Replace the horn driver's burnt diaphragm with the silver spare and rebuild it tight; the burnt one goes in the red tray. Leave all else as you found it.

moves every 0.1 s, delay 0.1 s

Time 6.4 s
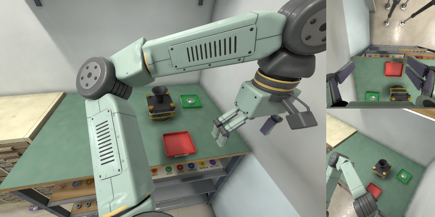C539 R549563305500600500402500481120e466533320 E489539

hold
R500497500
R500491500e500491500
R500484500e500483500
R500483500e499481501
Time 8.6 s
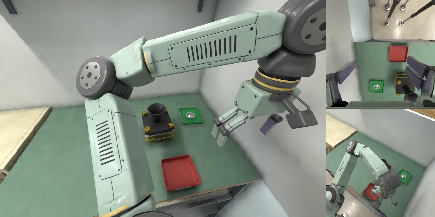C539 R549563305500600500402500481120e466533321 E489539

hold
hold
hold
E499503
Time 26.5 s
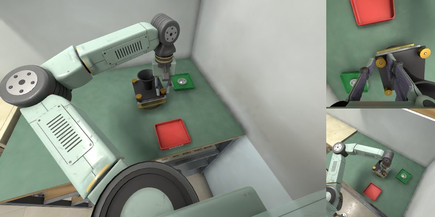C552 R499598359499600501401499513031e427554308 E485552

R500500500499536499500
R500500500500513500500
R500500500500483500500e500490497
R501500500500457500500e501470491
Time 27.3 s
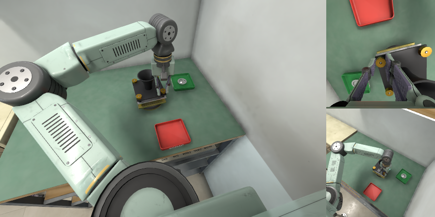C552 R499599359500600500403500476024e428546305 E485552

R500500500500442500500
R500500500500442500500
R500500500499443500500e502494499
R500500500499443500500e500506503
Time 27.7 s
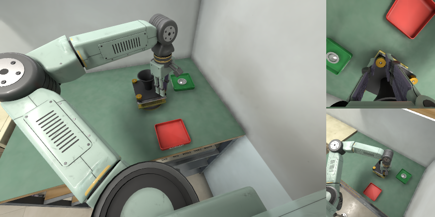C552 R499599359500600500453500412024e428541303 E485552

R500500500500443500500
R500500500500442500500e500503501
R500500500500443500500e500502501
R500500500500443500500e500502501
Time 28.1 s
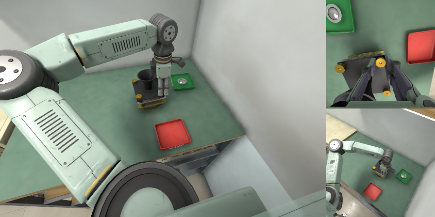C552 R499598359500600500531500405024e428542303 E485552

R500500500500442500500e500499500
R500500500500443500500e500498499
R500500500500441500500e500500500
R500500500500442500500
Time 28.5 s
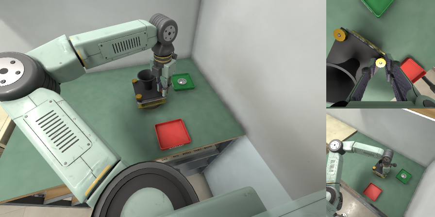C552 R499598359500600500591500459024e428541303 E485552

R500500500500442500500e499503501
R500500500500442500500e499502500
R500500500500442500500e498507502
R500500500500443500500e500500500
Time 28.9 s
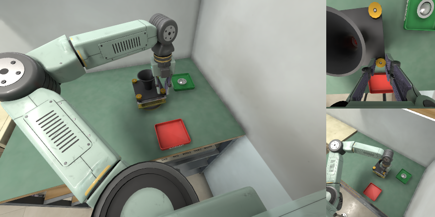C552 R499598359500600500592500539024e428542303 E485552

R500500500500442500500e500501500
R500500500500443500500e500499499
R500500500500443500500
R500500500500446500500e503485495
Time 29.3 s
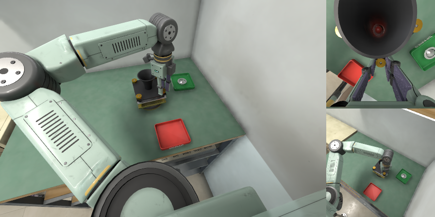C552 R499598359500600500534500594024e429540303 E485552

R500500500500465500500
R500500500500485500500
hold
hold
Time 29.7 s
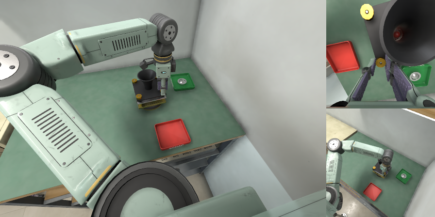C552 R499598359500600500493500600024e429537302 E485552

R500500500500503500510
R500500500500508500507
R500500500500526501500
R500500500501544502500
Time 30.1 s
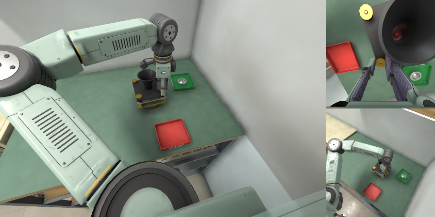C552 R499598359500600500498500600027e429538302 E485552

R501501500501554502500
R500501500500556503500e498518508
R500500500499556503500
R500500500499557503500
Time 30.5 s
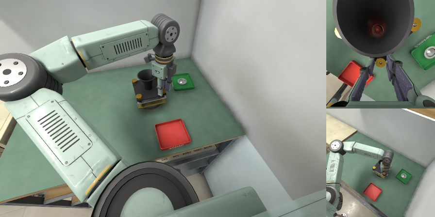C552 R499599359497600502570501571031e428546306 E485552

R500500500499557502500
R500500500498557502500
R500500500497557502500
R501500500497556502500e501500501
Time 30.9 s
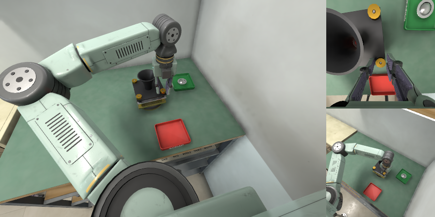C552 R499599359496600503600504507031e428550307 E485552

R500500500497557501500
R500500500498557501500e499503500
R500500500498557501500e500495498
R500500500498556502500
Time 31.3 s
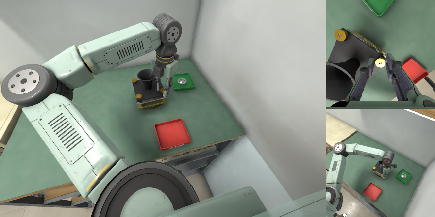C552 R500598359496600503567505426031e428550307 E485552

R500500500497557502500
R500500500497557501500e501498500
R499500500497557501500
R499499500497557501500
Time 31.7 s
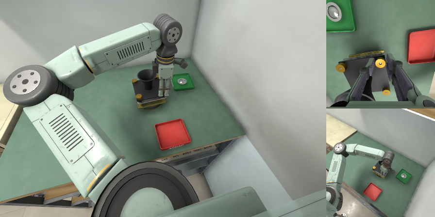C552 R499598359495600502492502400031e428550307 E485552

R501500500497556501500e500497499
R500501501498556501500
R500500500498557501500e499502500
R500500500497557500500e499500499
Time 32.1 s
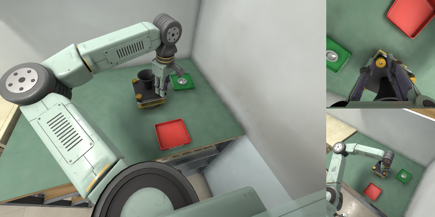C552 R499598359496600502422498437031e428551308 E485552

R500500500497556499500e499498498
R499500500497556499500
R500500500498557498500
R500501500498554498484
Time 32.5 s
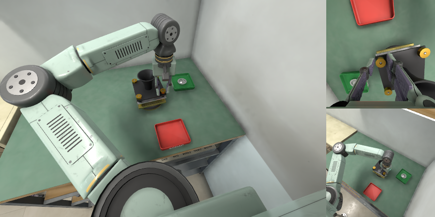C552 R499598359498600501401498513031e427554308 E485552

R501500500499536499500
R500500500500514500500
R500500500500483500500e500490497
R501500500500457500500e501470491
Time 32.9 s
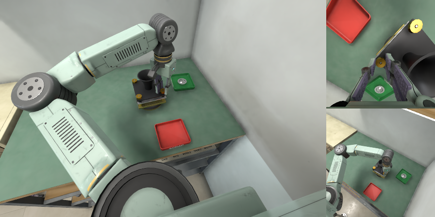C552 R499598359500600500414500551025e427555308 E485552

R501500500500444500500
R500500500500443500500
R500500500500442500500e502488496
R500500500500443500500
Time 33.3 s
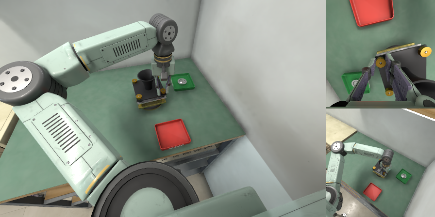C552 R499598359500600500403500475024e428545305 E485552

R500500500500443500500
R500500500500443500500e503487497
R500500500500442500500e502494499
R500500500500443500500e500502501
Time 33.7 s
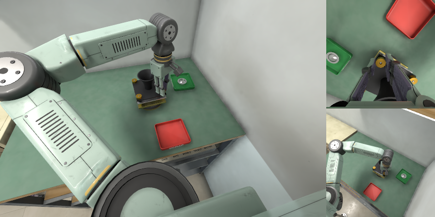C552 R499598359500600500452500412024e428541303 E485552

R500500500500442500500
R500500500500443500500e500502501
R500500500500442500500e500501501
R500500500500442500500e499507503
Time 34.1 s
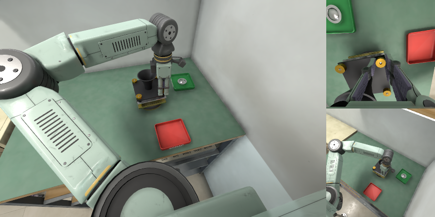C552 R499598359500600500531500405024e428541303 E485552

R500500500500442500500e500500500
R500500500500443500500e499502500
R500500500500443500500e500500500
R500500500500442500500e500498499
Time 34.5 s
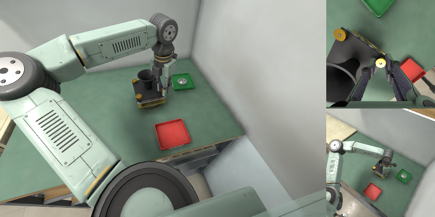C552 R499598359500600500591500459024e428542304 E485552

R500500500500443500500e499501500
R500500500500442500500
R500500500500442500500e499502500
R500500500500442500500e500501500
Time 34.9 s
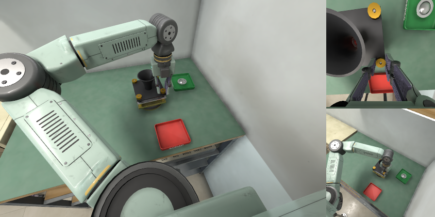C552 R499598359500600500592500539024e428541303 E485552

R500500500500443500500e499503500
R500500500500443500500e500500500
R500500500500443500500
R501500500500446500500
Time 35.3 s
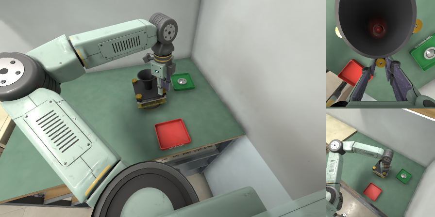C552 R499598359500600500535500594024e429540303 E485552

R500500500500464500500
hold
hold
R500500500500500500500
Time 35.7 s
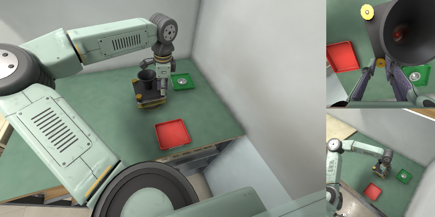C552 R499598359500600500494500600024e429537302 E485552

R500500500500500500510
R500500500500502500507
R500500500500508500500
R500500500501526501500e498511504
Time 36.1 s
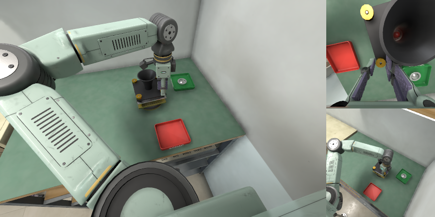C552 R499598359500600500498500600031e429537302 E485552

R500500500501544502500
R501500500500554502500
R501500500500557503500
R500500500499556503500
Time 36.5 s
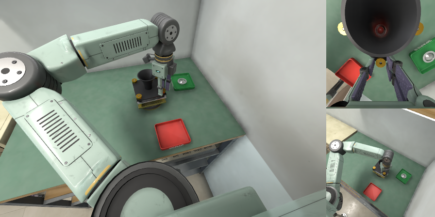C552 R499598359497600501563500577031e429543304 E485552

R500500500499556503500
R500500501499556502500e499517507
R500500500498557502500
R500501500497557502500
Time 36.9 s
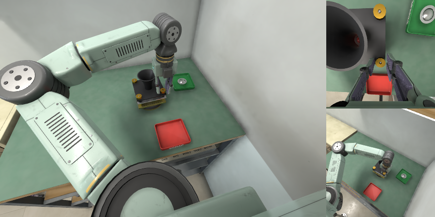C552 R499598359496600502600504508031e428550307 E485552

R500500500497557501500e501499500
R500500500498556501500
R500500500498556501500e500500500
R500500500497558501500e500496499
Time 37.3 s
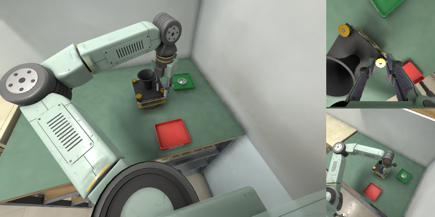C552 R500598359496600502574505433031e428551308 E485552

R500500500497557502500
R500500500498557502500
R500500500498556501500e500499499
R500501500497557501500e500495498
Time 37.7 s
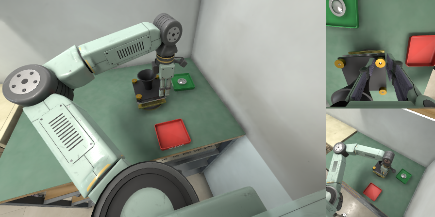C552 R500598359495600502502503400031e428551307 E485552

R500500500497556501500
R500500500497557501500e500497499
R499500500498556501500
R500499500498557501500
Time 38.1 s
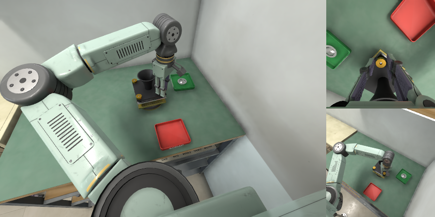C552 R499598359496600502429498430031e428550307 E485552

R501500500497556500500e499500499
R500501500497557499500e500496498
R499500500497557499500
R500500500498557498500e498507500
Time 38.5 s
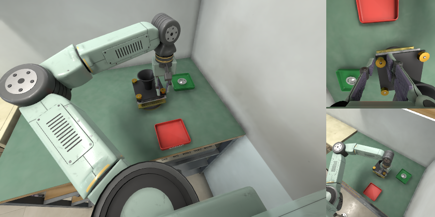C552 R499598359498600501400498503031e428551307 E485552

R500500500498553498484e499501499
R500499499499537499500
R500500500500514500500
R500501500500482500500
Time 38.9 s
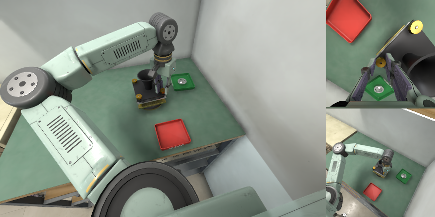C552 R499598359500600500415500552025e427552307 E485552

R501501500500457500500
R501501501500445500500
R500501501500443500500
R500501501500442500500e503479493
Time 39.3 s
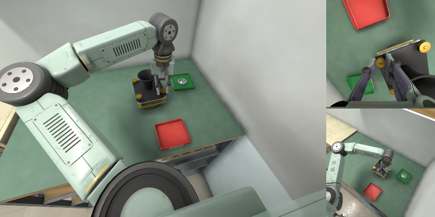C552 R499598359500600500401500486024e428547305 E485552

R500501501500442500500
R500501501500442500500e501493498
R500501501500442500500
R500501501500443500500e500501501
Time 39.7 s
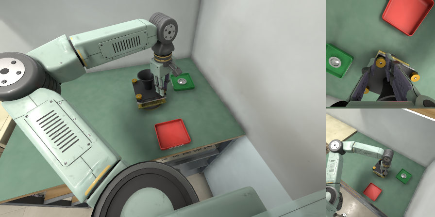C552 R499598359500600500436500424024e428542304 E485552

R500501501500443500500e500503501
R500501500500443500500e500501500
R499501500500443500500e500501500
R499501500500443500500
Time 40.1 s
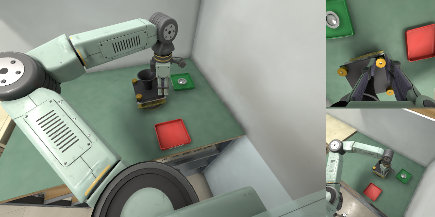C552 R499598359500600500522500402024e428542303 E485552

R499501500500442500500e500503501
R500501500500442500500e500501501
R500501500500442500500e499503501
R500501500500443500500e500500500
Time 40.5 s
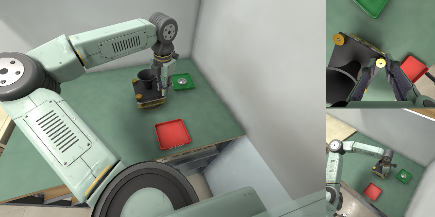C552 R499598359500600500587500450024e428541303 E485552

R500501499500443500500e500499499
R500500499500442500500e500501500
R500500499499442500500
R500499499499442500500e500502501
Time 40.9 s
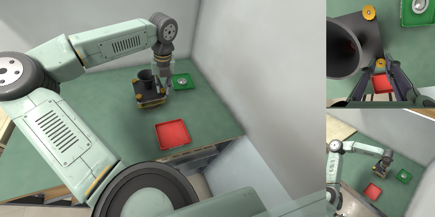C552 R499598359500600500598500519024e428541303 E485552

R500498500500442500500e500500500
R500498500500442500500e499502501
R500498499500442500500e500499500
R501499500500442500500
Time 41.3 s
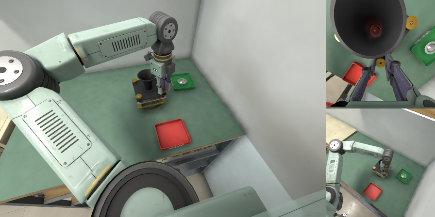C552 R499597359500600500543500590024e428541303 E485552

R500500500500447500500e501499500
R500499500500464500500e499506502
hold
hold
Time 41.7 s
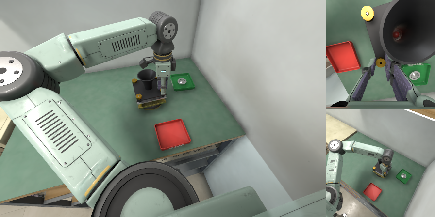C552 R499597359500600500493500600024e428541303 E485552

hold
R500493500
R501485500
R504477498
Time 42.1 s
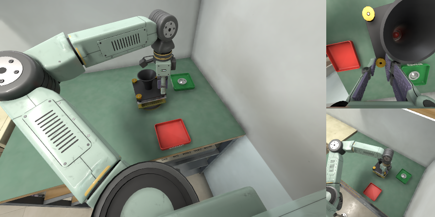C552 R499594359500600500493500600024e429540303 E485552

R508475496500503500500
R513480495500518500500
R517489494500535500500
R520502494500547500500e507517518
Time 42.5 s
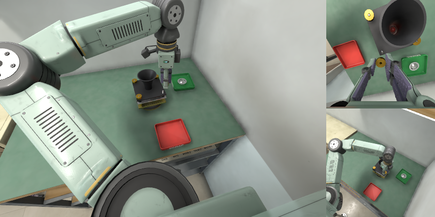C552 R504586357500600500518500598024e431538305 E485552

R522512493500552500500e507524521
R522519493500553500500e507526520
R522520493500553500500e507525518
R521519493500553500500
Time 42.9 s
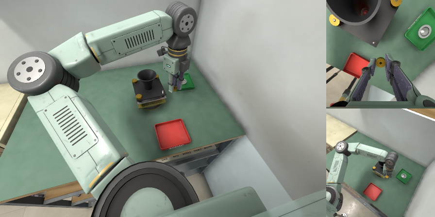C552 R513593354500600500580500559024e435548313 E485552

R521520493500554500500e509509512
R520520494500553500500e509506510
R519520494500553500500e510512512
R519521493500554499500
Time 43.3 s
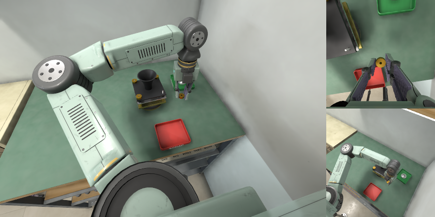C552 R522601352500600500599500487024e439553319 E485552

R519522494500554499500
R518524494500554500500
R515524495500553500500
R511524496500550500500
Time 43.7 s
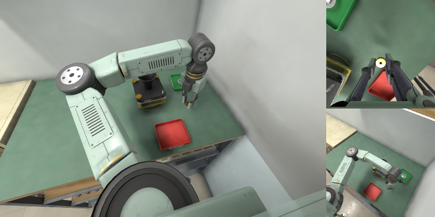C552 R528610349500600500569500427024e442560323 E485552

R507524498500545499500
R504523499500528500500
R502521499
R500515500
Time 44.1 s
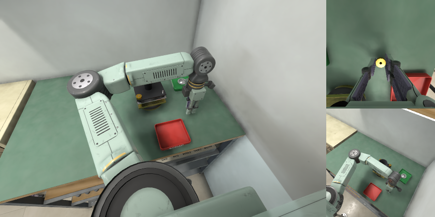C552 R531621348500600500523500403024e444568325 E485552

R499509500500500500514e500509500
R500504500e499507500
Re500502500
hold
